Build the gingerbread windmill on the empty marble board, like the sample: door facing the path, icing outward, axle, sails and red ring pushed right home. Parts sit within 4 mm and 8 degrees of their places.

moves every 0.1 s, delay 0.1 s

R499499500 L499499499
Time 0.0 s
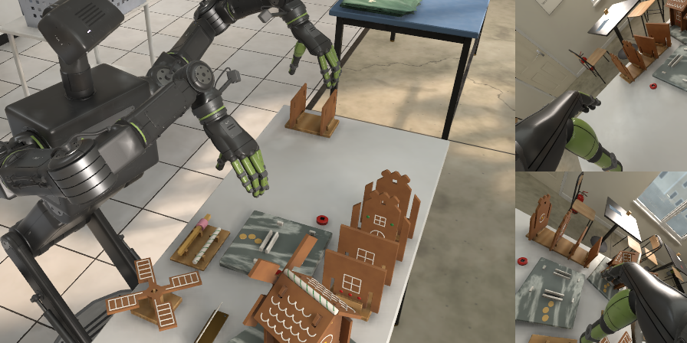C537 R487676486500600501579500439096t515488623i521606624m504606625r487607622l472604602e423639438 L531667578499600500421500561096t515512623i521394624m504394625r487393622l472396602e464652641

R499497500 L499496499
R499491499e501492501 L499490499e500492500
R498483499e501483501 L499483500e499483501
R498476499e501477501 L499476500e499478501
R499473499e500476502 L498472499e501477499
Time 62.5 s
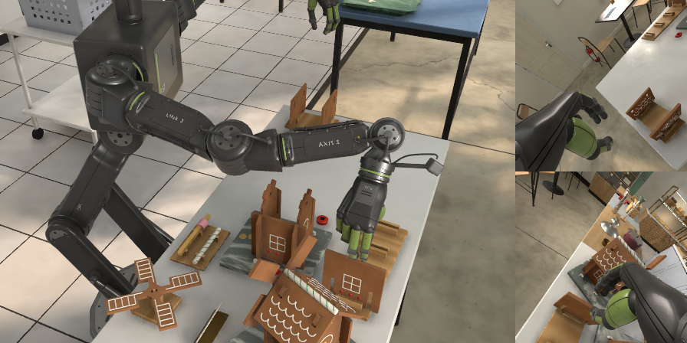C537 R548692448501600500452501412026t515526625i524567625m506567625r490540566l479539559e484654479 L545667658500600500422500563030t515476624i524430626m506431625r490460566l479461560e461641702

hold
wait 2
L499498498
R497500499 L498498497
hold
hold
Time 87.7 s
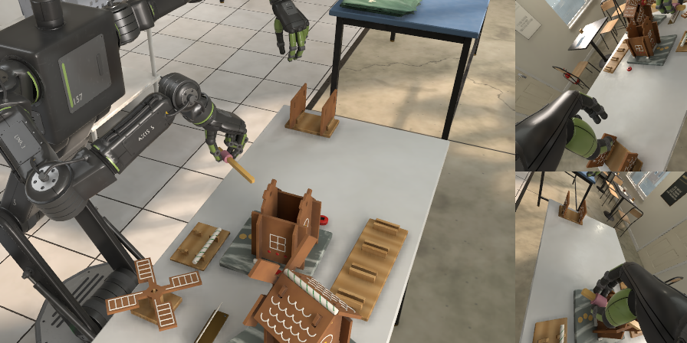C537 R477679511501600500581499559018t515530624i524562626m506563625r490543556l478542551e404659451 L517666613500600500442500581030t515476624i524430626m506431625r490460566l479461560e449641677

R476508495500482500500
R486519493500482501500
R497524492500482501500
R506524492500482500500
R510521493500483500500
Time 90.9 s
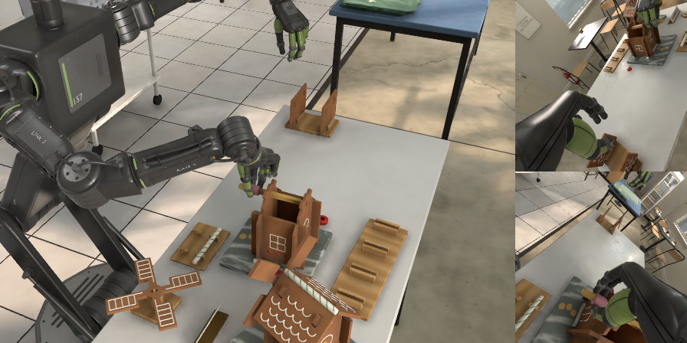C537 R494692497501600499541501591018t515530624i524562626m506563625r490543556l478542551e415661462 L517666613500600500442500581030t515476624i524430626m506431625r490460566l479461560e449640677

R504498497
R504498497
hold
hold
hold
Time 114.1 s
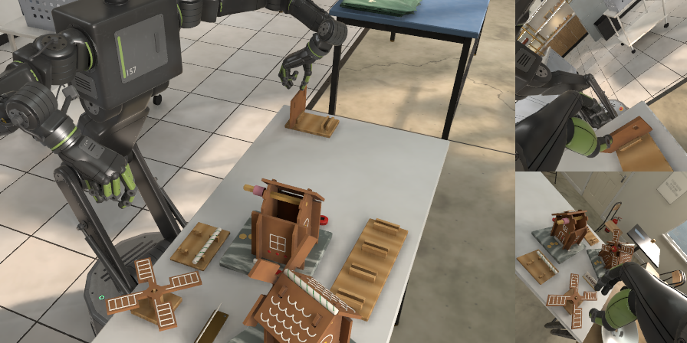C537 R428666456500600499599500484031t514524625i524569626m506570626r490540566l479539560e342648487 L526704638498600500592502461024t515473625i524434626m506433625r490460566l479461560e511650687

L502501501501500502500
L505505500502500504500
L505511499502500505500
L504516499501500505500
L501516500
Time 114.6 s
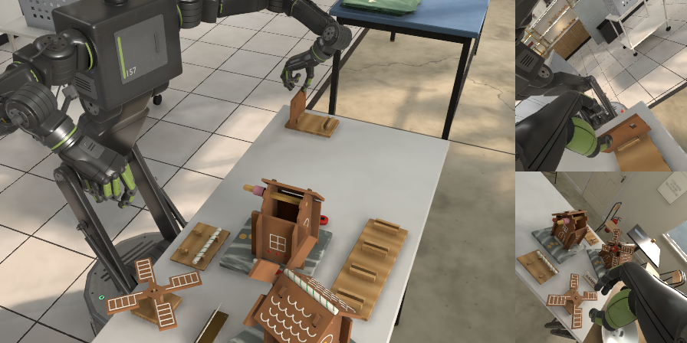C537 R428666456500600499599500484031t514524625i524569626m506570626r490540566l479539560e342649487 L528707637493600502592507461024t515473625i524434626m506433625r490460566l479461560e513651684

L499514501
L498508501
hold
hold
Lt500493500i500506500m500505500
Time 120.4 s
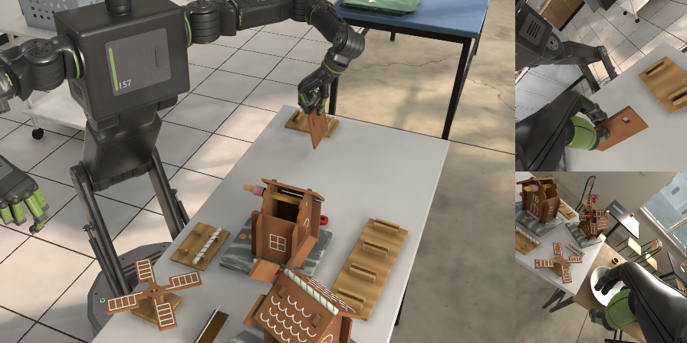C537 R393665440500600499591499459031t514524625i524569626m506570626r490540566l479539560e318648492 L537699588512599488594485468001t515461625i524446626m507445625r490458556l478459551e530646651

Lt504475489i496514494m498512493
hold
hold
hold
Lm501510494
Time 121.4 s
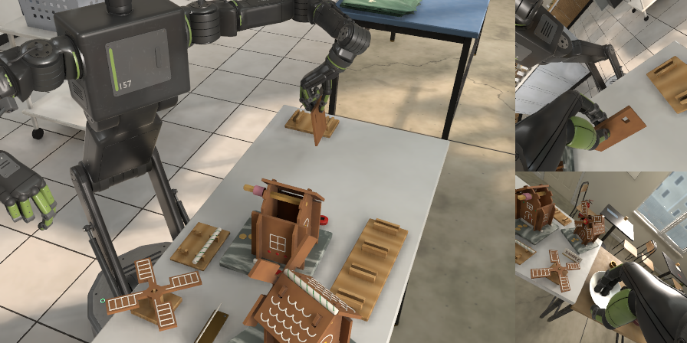C537 R401665443512599498588489454022t515529624i524566625m506567625r490540565l479539559e316648494 L538690582506599486597491478001t515461625i523445626m506445625r490458556l478459551e532645647

R532506522499507483500t500498500m500499500 L504472460497486510500
R533507522498508482500 L504475455497486510500
R533508522498508482500t500499501 L504477454496486510500
R532509522499508482500 L502480454496486510500e506496469
R531509522499507482500 L501481455496486510500e505495469
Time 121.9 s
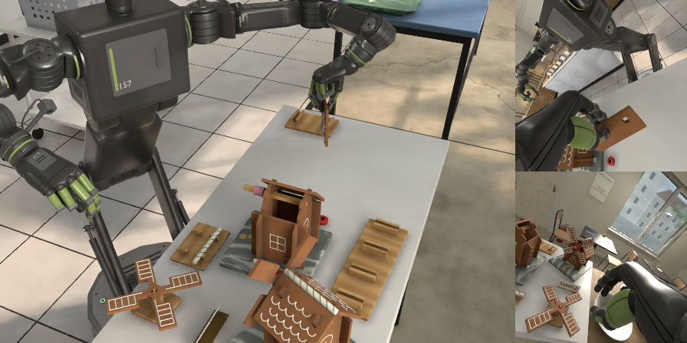C537 R418669453539592492574464444024t515527624i524566625m506566625r490540566l478539560e312647498 L540679560493598481600508501001t515461625i523445626m506445625r490458556l478459551e536643632

R531509522499507483500 L501482455496486509500e503497471
R531509521499507484500 L500484457496487508500e502498472
R531509520499507484500 L498486457496487508500e501498474
R532509521499507483500e520539488 L497486455496487509500
R533509522498507482500e528553490 L495486453496486510500
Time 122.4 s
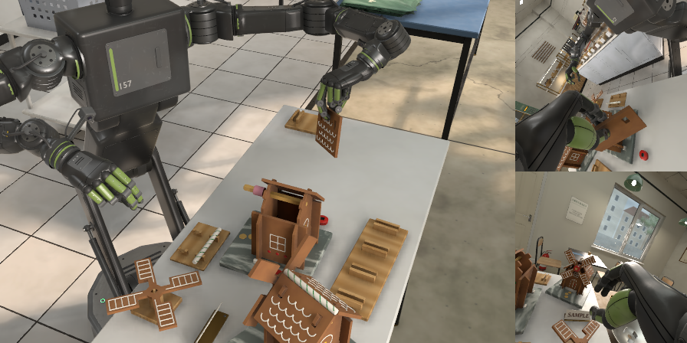C537 R438674465565574484550442436024t515527625i524566625m506566625r490540566l478539560e318659494 L540669532481594471592527527001t515461625i523445626m506445625r490458556l478459551e538641613

R534511521498508482500e534564495 L493487452496485510500
R535509521498508481500e541570503 L490486452495485510500
R535510522499508482500e546572513 L487487452495486510500e497511476
R535511523499508482500e549571524 L483490453496486510500e496517477
R535511522498508482500e550565534 L479493455496485510500
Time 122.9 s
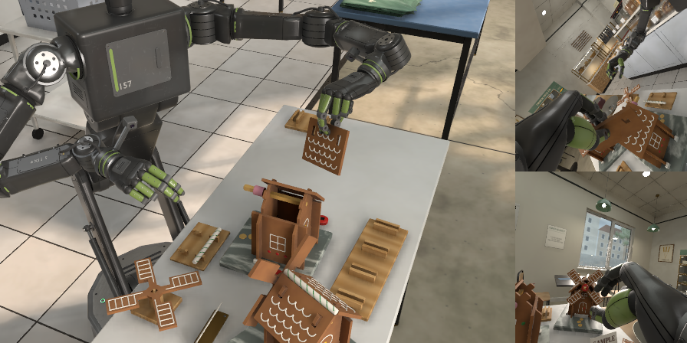C537 R458680476583548472518429431024t515527625i524566625m506566625r490540566l478539560e340695498 L534663505472587459575547547001t515461625i523445626m506445625r490458556l478459551e536646599

R535511521498508482500e550556541 L475495457495485509500
R536511521498508482500e551547545 L470499460495485509500
R537511521498508483500e551537546 L465506465496486510500
R537511519498508483500e550526541 L462517473496486510500
R534510516498507484500e546513526 L465527482495486510500
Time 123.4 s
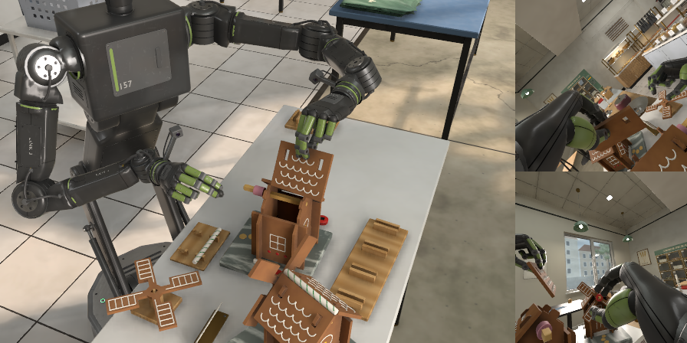C537 R476685484588523459487427432024t515527625i524566625m506566625r490540566l478539560e361716517 L520664485470579447553560560001t515461625i523445626m506445625r490458556l478459551e535650595

R527507511499505487500e536505513 L473537494495486510500t503475490m499511495
R517502505499503491500 L483541503496487509500
R507500502 L492533507497490506500e497531517
L497521507498494504500e496526512
L498509504499497502500e497515506
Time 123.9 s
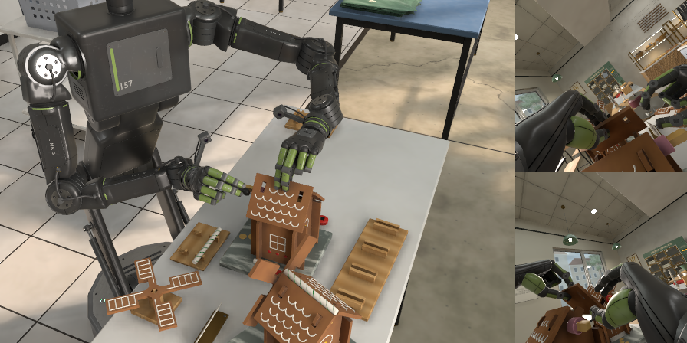C537 R487688488588507453471430435024t515527625i524566625m506566625r490540566l478539560e377720525 L511682483472571435528570565001t515461625i523445626m505445625r490458556l478459551e535664602

hold
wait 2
R499499500
hold
L497498500
R498498499
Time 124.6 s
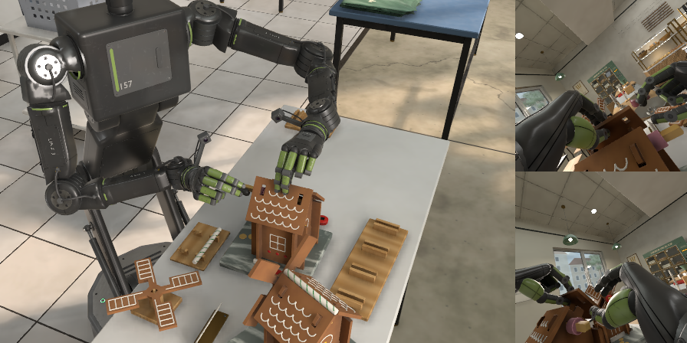C537 R487688488588507453471430435024t515527625i524566625m506566625r490540566l478539560e377720525 L511684484472570435527571565001t515461625i523445626m505445625r490458556l478459551e534668604

hold
hold
hold
R500501495500501500500 L498501497496501503500
R502503490500502500500 L499504494492501506500
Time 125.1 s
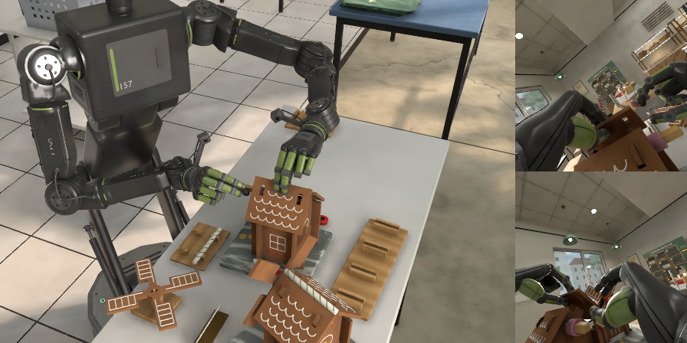C537 R487688487588507453471430435024t515527625i524566625m506566625r490540566l478539560e377720524 L511684483472570435527571565001t515461625i523445626m505445625r490458556l478459551e534668604

R506503488
R509502489 L499501498498500502500
R510500492 L499498500
R509500495
R505499497
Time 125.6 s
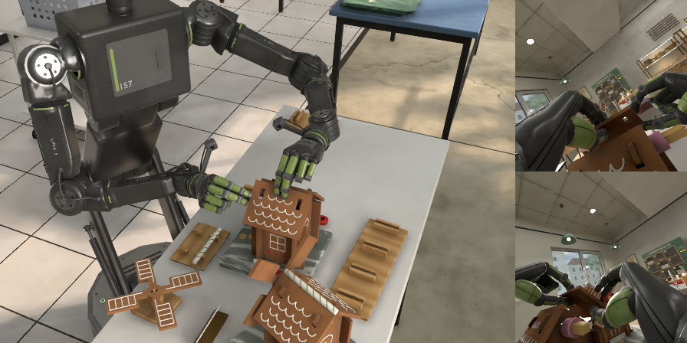C537 R491689482587507451470430436024t515527625i524566625m506566625r490540566l478539560e382719522 L511685481467564430523577560001t515461625i523445626m505445625r490458556l478459551e531676602

R501499499500501500500
hold
Rt500506500i500496500m500496500
hold
Ri500496500m500496500
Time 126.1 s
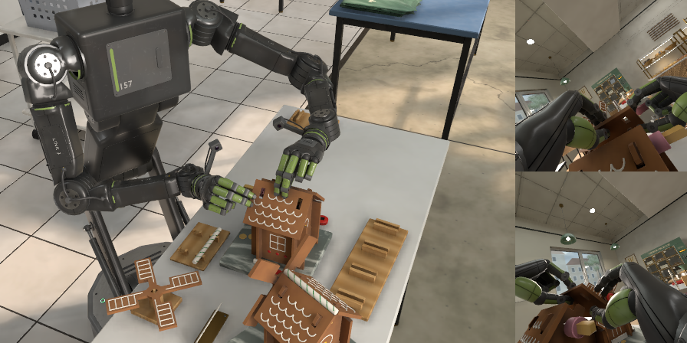C537 R492689481587507451469430436022t515528625i524565625m506566625r490540566l478539560e384718522 L511685481467564430523577560001t515461625i523445626m505445625r490458556l478459551e531676603

Rt500505500i500496500m500496500
Rt500505500i500496500m500496500
Rt500505500i500496500m500496500
Rt500505500i500496500m500495500
Rt500505500i500496500m500495500 Lt502475490m500510495
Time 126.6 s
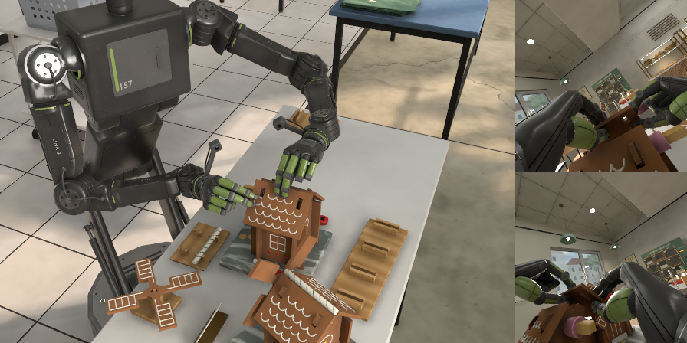C537 R492690481587508451469430436007t515537625i524559625m506559625r490540566l478539560e384718522 L511685481467564430523577560001t515461625i523445626m505445625r490458556l478459551e531676603

Rt500500499i500495500m500498500
Rt500507497i500498499m500498498
Rt501517494i499495498m500494497r500500498l500500498
Rt503526490i498491496m499491495r500500497l501500497
Rt503526490i497489496m499489495
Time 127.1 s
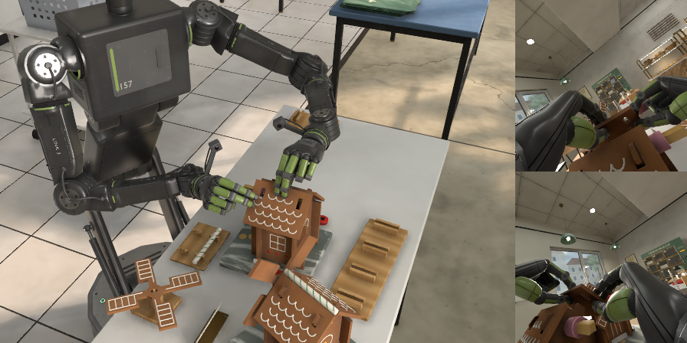C537 R492690481587508451469430436003t515539624i524556625m506556625r490540565l478539559e384718523 L511685481467564430523577560001t514461625i523445626m506445625r490458556l478459551e531676603

Ri497489495r500500497l501501497
Rt503523490m500488494r500500497
Ri498488495l500500498
Rr500500497l500500498
L498499501t502481492i498511495m499508496
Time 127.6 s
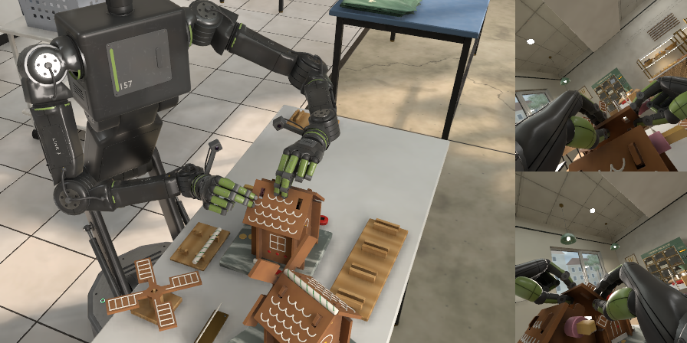C537 R492690481587508451469430436001t515540624i523556625m507556625r490540561l479540555e384718523 L511685481467564430523577560001t514461625i523445626m506445625r490458556l478459551e531676603

Rr500501497l500501498 Lt501494498i499504499m500503499
Lt500501500i500499500m500499500
Lt500503500i500497500m500497500
Rr500501499l500501498 Lt500504500i500495500m500495500
Lt500507499i500491499m500492499r500500503l500500503
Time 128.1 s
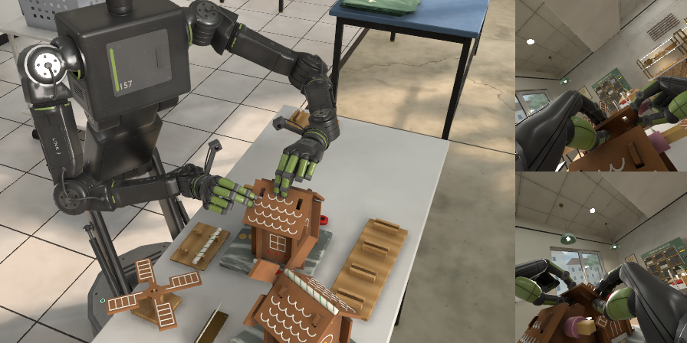C537 R492690481587508451469430436001t515540624i523556625m507556625r490541558l478541552e384718523 L511685482467564430523577560007t514464625i524443626m506443625r490458556l478459551e531676603

Lt500505500i500494500m500495500r500501504l500501503
Rr499501499 Lt501504500i500498500m500498500r500502507l501502506
L499499501i500501500r500501504l500501504
L501496505t501503500r500500503l500500503
L503492510t500504500r500500502l500500502
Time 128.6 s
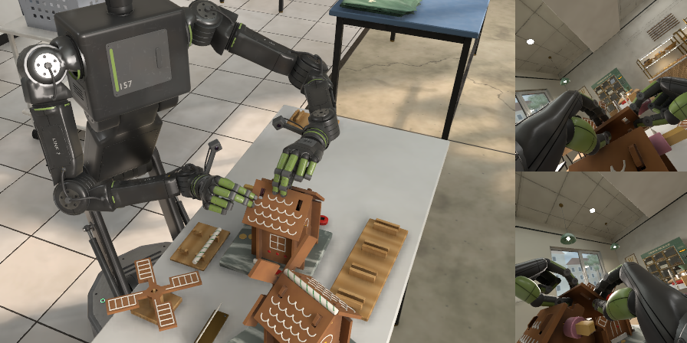C537 R492690481587508451469430436001t515540624i523556625m507556625r490542556l478542551e384718523 L511685482467564430523577560015t515467624i524437626m506437625r490459563l478460557e531676603

L505487515r500501503
L506484517r500500502
L505485515t500500501r500500502l501500501
L504488511t500498500r500500501e500501508
L501493505
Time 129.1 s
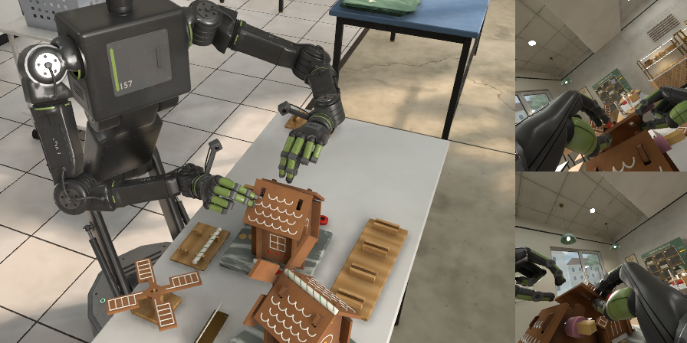C537 R493689481587508451469430436001t515540624i523556625m507556625r490542556l478542551e384718523 L514678489467564430523577560018t515471625i524438626m506437625r490459566l479460559e533673609

hold
hold
hold
R499502504500499499500 L499498501
R500506506500497498500
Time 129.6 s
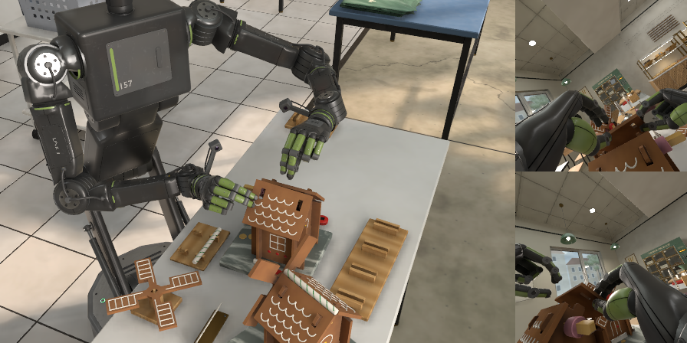C537 R492690481587507451469430436001t515540624i523556625m507556625r490542556l478542551e384718523 L514678490467564430523577560016t515469624i524438626m506437625r490460566l479460559e533674610

R501505505500497500500
R500501502501497502500
R499499500501497502500
R498499500501497502500
hold
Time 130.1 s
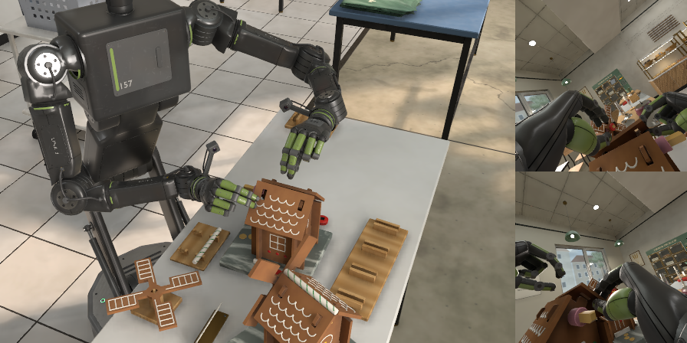C537 R493692483589510456474430433001t515540624i523556625m507556625r490542556l478542551e382718522 L515678490467564430523577560016t515469624i524438626m506437625r490460566l479460559e533674611

R499500501500500500500
R500502503499502498500
R500503505499503496500
R501504505499504496500
R500503505498504497500
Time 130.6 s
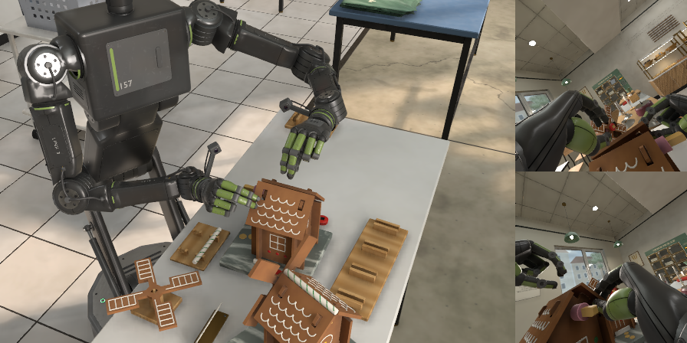C537 R494693484588507454471430434001t515540624i523556625m507556625r490542556l478542551e383718523 L515678490467564430523577559016t515469624i524438626m506437625r490460566l479460559e533674611

hold
R499500501500501499500
hold
hold
R499500501499500500500
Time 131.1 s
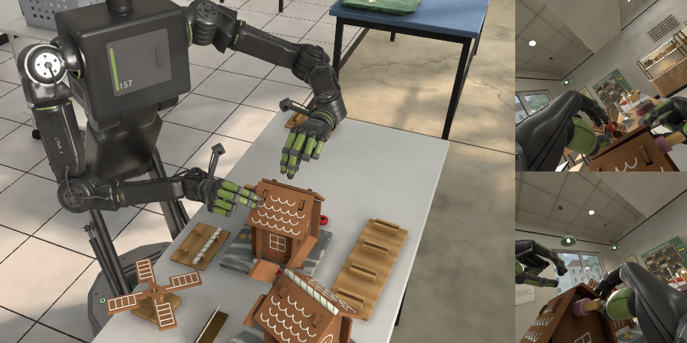C537 R494694485587505451467430436001t515540624i523557625m507556625r490542556l478542551e385719525 L515678490467564430523577560016t515469624i524438626m506437625r490460566l479460559e533674611

R499501503498500501500
R499502503
R499501502
R499500502
R499500501
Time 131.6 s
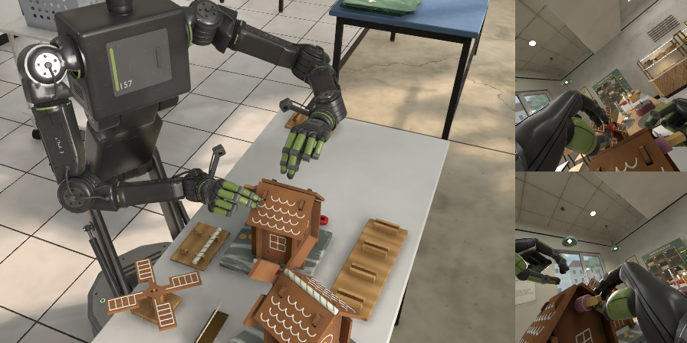C537 R494695486587505451468429437001t516540624i523557625m507556625r490542556l478542551e385719525 L515678490467564430523577559016t515469624i524438626m506437625r490460566l479460559e533674610

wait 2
Rt503517493i498491496m499490495r500501500
Rt501506498i500497499m499497499
Rt500499500i500501500m500501500r500499500
Rt500497500i500503500m500503500r500499500
Rt500497500i500503500m500503500
Ri500502500m500502500
R497499501t500497500i499500500m500501500r500500502l500499501
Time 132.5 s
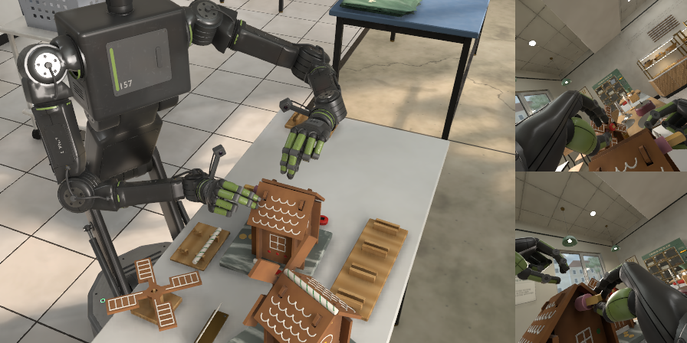C537 R494695486587505451468429437008t516537625i524559625m507559625r490542556l478542551e385719525 L515678490467564430523577559016t515469624i524438626m506437625r490460566l479460559e533674610

R492498504i500499500m500499500r500500504l500499503
R486497508r500499503l501498506
R479497511r500499506
R474497513l500500502
R476497513r500500504l500500502
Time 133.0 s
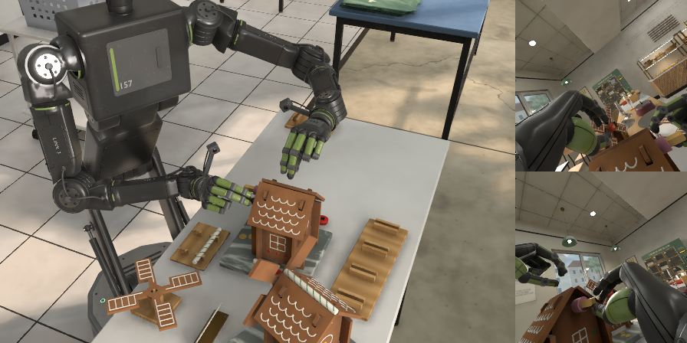C537 R489695489587505451468429437010t516534625i524559625m507559625r490541561l479540556e380720526 L515678490467564430523577559016t515469624i524438626m506437625r490460566l479460559e533674611

R482497510r500500502
R490498505r500500502
R496499502l500500502
hold
hold
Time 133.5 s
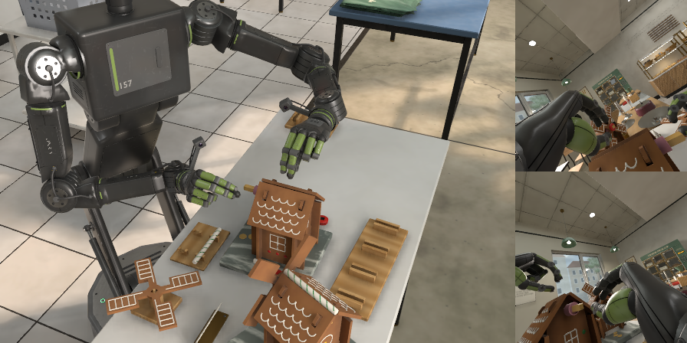C537 R482694493587505451468429437010t515534625i524559625m507559625r490540566l478539558e373721528 L515678490467564430523577559016t515469624i524438626m506437625r490460566l479460559e533674610

Rl501500501
Lt500505501i500494501m500504498
Lt499518503i498479503m499515486
Lt500532501i495466501m499518468
Lt500535498i495466497m500513462
Lt500527496i494478495m501505469
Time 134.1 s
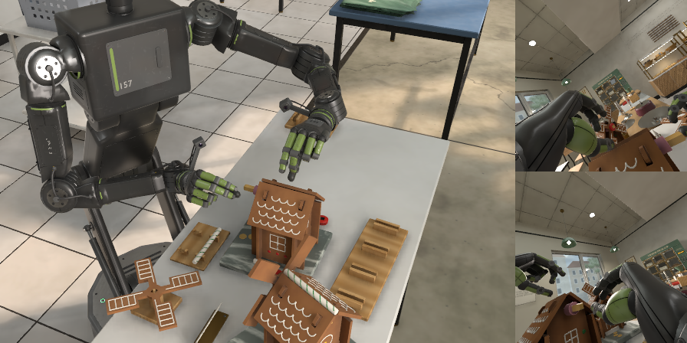C537 R482694493587505451468429437010t515534625i524559625m507559625r490540566l479539560e373721528 L515678490467564430523577559036t514486627i522417629m505452609r490460566l479460559e533674610

Lt500515497
Li497494498m501501493
Lm500500495
Lm500499496
Rt507503500i501508501m500503501
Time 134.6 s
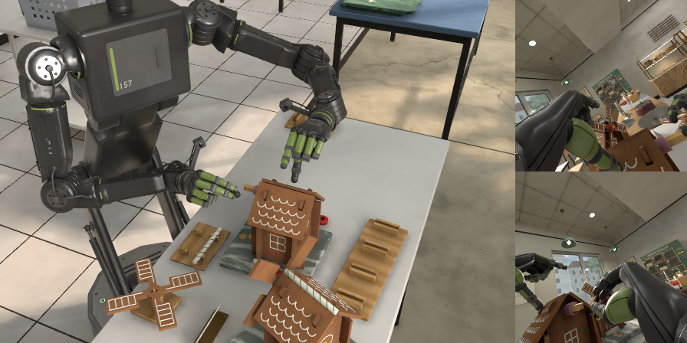C537 R482694493587505451468429437010t515534625i524559625m507559625r490540566l479539560e373721528 L515678490467564430523577559070t515512623i515396624m506457577r490460566l479460559e533674610

Rt531515495i503533501m500517505r500498509l500499502
Rt546533481i504563489m500552503r498512538l498502521
Rt541547466i502566477m498579484r494558553l491528542
Rt515552457i499545475m497571473r493601523l483572531
Rt492541466i499522482l483576506
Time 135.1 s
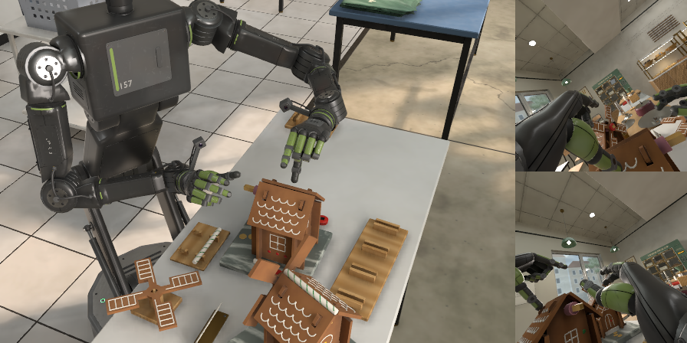C537 R482694493587505451468429437036t563564608i528619618m507610629r488553607l478542584e373721528 L515678490467564430523577559072t515512623i515395624m506456574r490460566l479460559e533674610

Rt494519482
Rt493506496i500501500m500499500r500509493
Rt496495508i501492508m500464520r501486509l500499500
Rt490488515i502479516m501411511r504435515l504468514
Rt483482516i502475517m501397467r506403482l513429501
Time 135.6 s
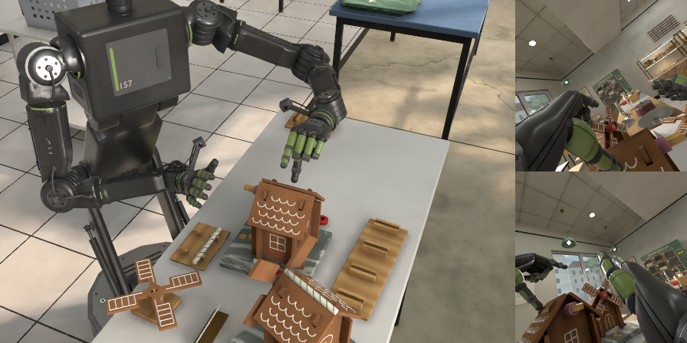C537 R482694493587505451468429437024t558601578i527638603m504641613r483636607l461617591e373721528 L515678490467564430523577559072t515512623i515395624m506456574r490460566l479460559e533674610

Rt479482511i501481511m501431440r506420449l516427469
Rt483489504i500490505r503464446l508455452
Rt491495502i500495502l505488466
Rt498497501m500501494l503500489
Rr500501494l501501495 Lt500495501i500502501
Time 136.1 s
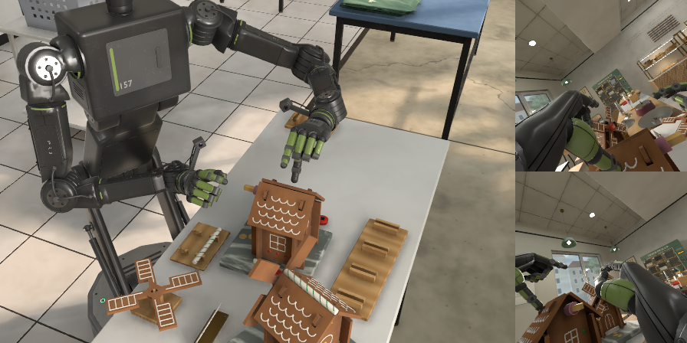C537 R482694493587505451468429437000t533580594i529611621m506540566r490537564l477536558e373721528 L515678490467564430523577559072t515512623i515395624m506456574r490460566l479460559e533674610

R493500500501500502500t500498500r500501495 L494495499502500498500t500483502i500512502
R485501500502499505500 L489489498505500497500t500484501
R473503495503497509500 L477489491509501495500t500487500i500513500
R463507489504496513500e455493488 L463495483513502493500t500490500i500510500
R457510484505495515500e448486482 L455501477516502492500i500510500
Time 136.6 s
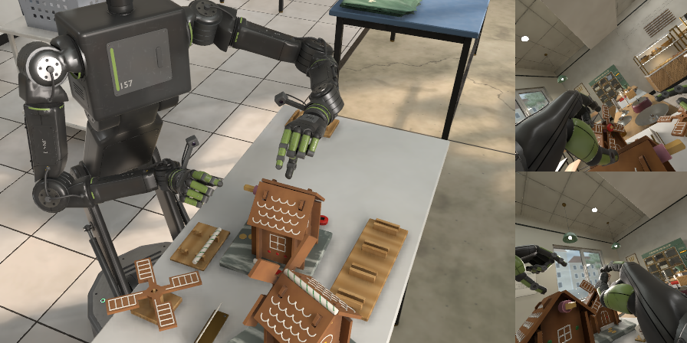C537 R476696492587513453475428435000t533578594i529610621m506541564r490538559l478538554e365721528 L510675488469570435526572565048t515496624i515408626m506456574r490460566l479460559e535666608

R457511481506495516500e447480479 L454505475517501492500t500493500i500510500
R458512481506494517500e448472476 L455509474517501491500i500503500
R459513481505494518500e450465473 L457512475517501491500i500504500
R460513480505495518500e453458472 L458514476517501491500t500497500e470459447
R460513480506495517500e457452473 L459515476517501491500t500498500i500504500e464470446
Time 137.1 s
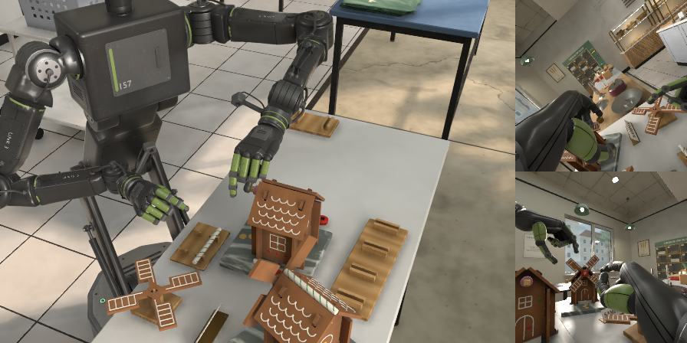C537 R452704482582546466507433426000t533578594i529610621m506541564r490538559l478538554e332704513 L485680474481591464539541583033t515486624i515420626m506456574r490460566l479460559e527633578

R460514479506495517500e460447475 L458517475516501491500t501500500i500501500e458482447
R461515478505495517500e466443478 L459519475516501491500t500499500e453494449
R463515478505495517500 L459521476513501493500e453504453
R463516479506494518500 L459523476510501495500
R465518480505494518500 L461528478505500497500e459524467
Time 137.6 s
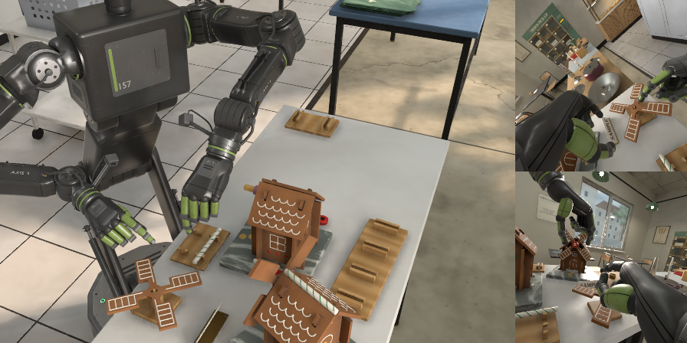C537 R432713472567570478531446422000t533578594i529610621m506541564r490538559l478538554e317680504 L465690462494599490544512589030t515485624i515422626m506456574r490460566l479460559e508629556

R468518480505495517500 L463530479e465536474
R477517484504496513500 L468534482e470545480
R487514489503497509500 L474537485e470547486
R495509495502498506500 L482534490e475541492
L491525496e483530495
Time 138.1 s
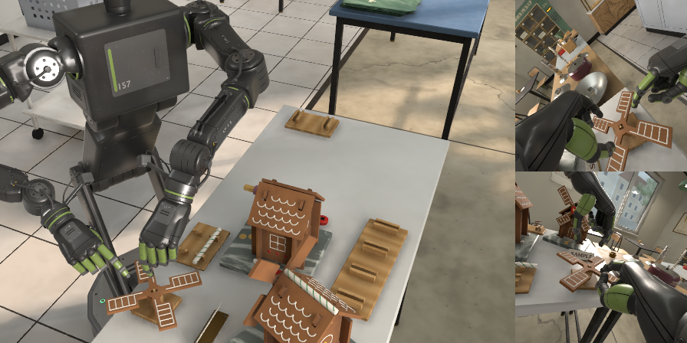C537 R417723462548587490551463422000t533578594i529610621m506541564r490538559l478538554e312663500 L446708451496600495545506589030t515484624i515422626m506456574r490460566l479460559e489649543

R500500502 L497514500e492518500
hold
L500499502
hold
hold
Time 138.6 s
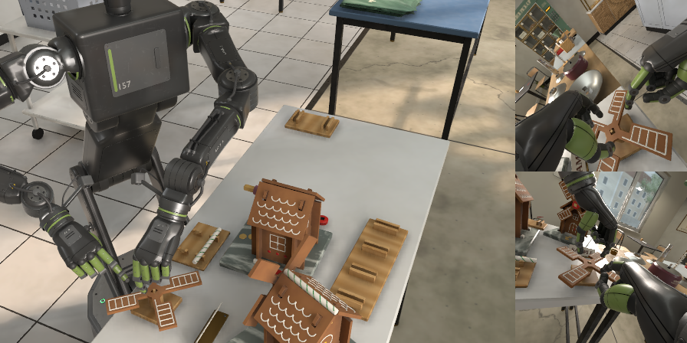C537 R417724462546588491552465422000t533578594i529610621m506541564r490538559l478538554e312663500 L444716449496600495544506589030t515484624i515422626m506456574r490460566l479460559e485657542

hold
hold
R502499502 L502499503
hold
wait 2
R505501501499500500500 L500506501
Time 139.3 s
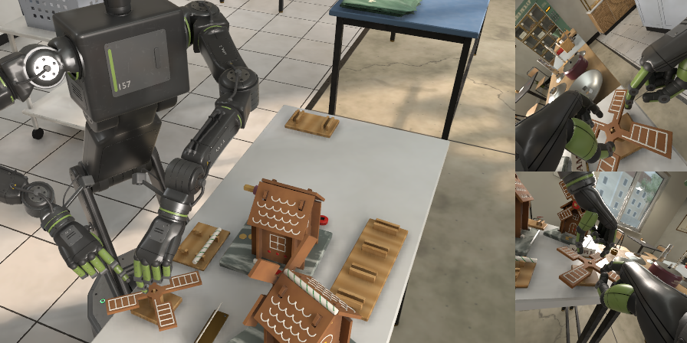C537 R417724462546588491552465422000t533578594i529610621m506541564r490538559l478538554e312663500 L444716449496600495545506589030t515484624i515422626m506456574r490460566l479460559e486657542

R511506500 L499513500500500501500e491516500
R514513499499500500500 L499517500e490519501
R514518498 L500516501
R512520499 L500509501
R511519500
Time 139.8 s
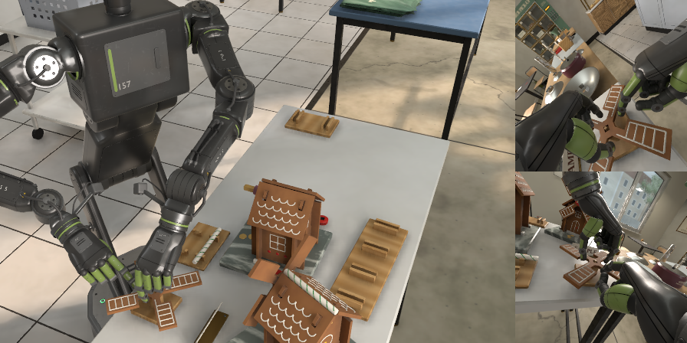C537 R423730461546588490552464423000t533578594i529610621m506541564r490538559l478538554e317672499 L444723449496600495544506589030t515484624i515422626m506456574r490460566l479460559e483663543

R507516500
R504512501
R502510501
R501508501 L500499502
R499505501500500501500i500499501
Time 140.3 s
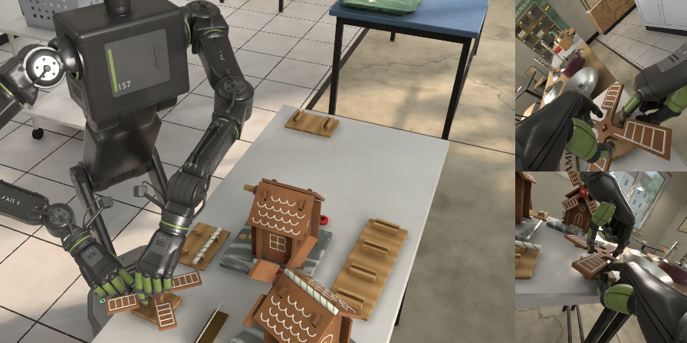C537 R426738460546588490552464423000t533578594i529611621m506541564r490538559l478538554e321680500 L444724449496600495544507589030t515484624i515422626m506456574r490460566l479460559e482664543

Ri499498501
R500503501
Ri498495502 Lt500495500i500506500
hold
Lt500495500i500506500
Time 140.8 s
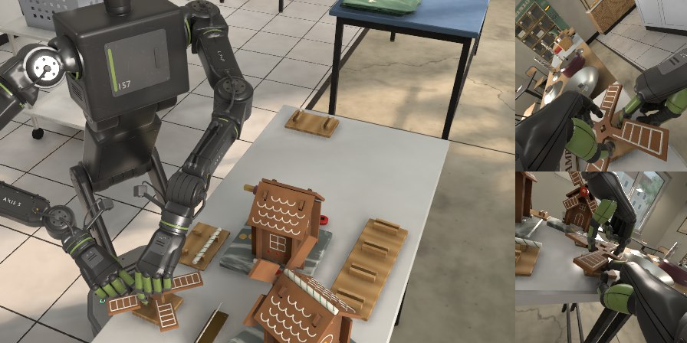C537 R426739460546588489552463423000t533578594i530614619m506541564r490538559l478538554e321681501 L444724449496600495544507589026t515482624i515425626m506456574r490460566l479460559e482664543

Ri498494503 Lt500496500i500507500
Lt500496500i500507500
Ri497493503 Lt500496500i500502499
Ri497491504 Lt500495500i500501499
Lt500497499i500508498
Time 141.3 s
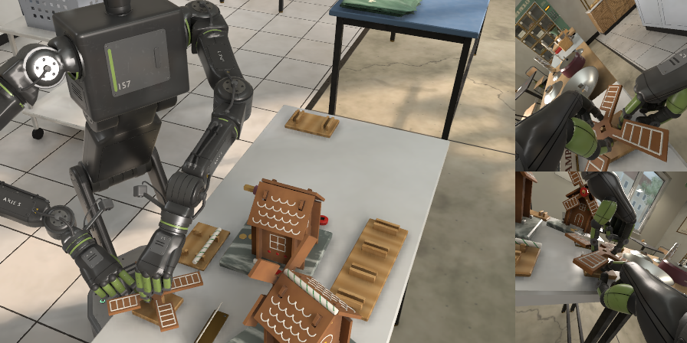C537 R426739460547588489552463423000t533578594i530614620m506541564r490538559l478538554e321681501 L444724449496600495544507589019t515477625i515430626m506456574r490460566l479460559e482664543

Ri497490504 Lt501491498i502516497m500500498r500500498l500500499
Ri497492503 Lt501484495i503522494m500500497r500500497l500500497
Ri497492503 Lt501482495i503522494m500500497
Ri497491503 Lm500500497r500500497
Lt501488497i502515496m500500497r500500497l501499498
Ri496490503 Lt501490498i502514497m500500497l501499498
Ri496489503 Lt501488497i502516496m500500497r500500497l500499498
